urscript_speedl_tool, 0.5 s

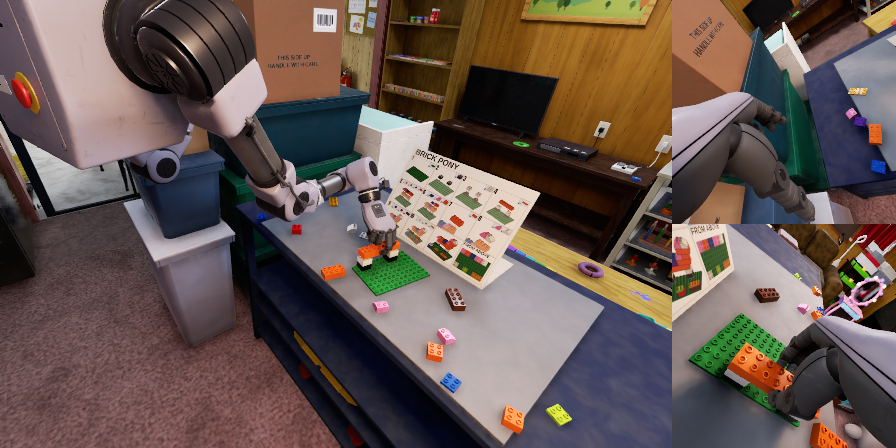R 162 563 777, 0 100 -1, 50 -1 -87, 25, tips 14 24 124, 22 65 125, 5 64 125, -12 43 56, -28 40 51. L -331 289 1069, 0 100 0, -56 0 -83, 96, tips 15 12 123, 26 -105 124, 5 -106 125, -16 -106 122, -40 -102 103. Base. Camera 642, 3 53 84, 100 -5 0

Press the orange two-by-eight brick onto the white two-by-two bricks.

speedl(in_tool([-0.004, 0.001, 0.023, 0.00, 0.00, 0.01]), a=5) # right
rq_move(227) # right
set_thumb([0.000, 0.000, 0.000]) # right
set_index([0.000, 0.000, 0.000]) # right
set_middle([0.000, 0.000, 0.000]) # right
set_ring([0.000, 0.000, 0.000]) # right
set_little([0.000, 0.000, 0.000]) # right
speedl(in_tool([0.000, 0.000, 0.000, 0.00, 0.00, 0.00]), a=5) # left
rq_move(0) # left
set_thumb([0.000, 0.000, 0.000]) # left
set_index([0.000, 0.000, 0.000]) # left
set_middle([0.000, 0.000, 0.000]) # left
set_ring([0.000, 0.000, 0.000]) # left
set_little([0.000, 0.000, 0.000]) # left
set_base([0.000, 0.000, 0.000])
